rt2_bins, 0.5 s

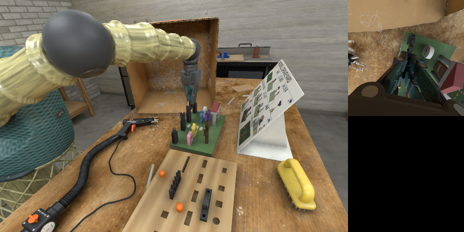R 804 64 126, 0 1 -100, 89 -46 -1, 7. Base. Camera 706 -678 479, 0 86 -51, 100 -5 -8

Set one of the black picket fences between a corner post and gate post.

0 128 128 118 128 128 128 254 128 128 128
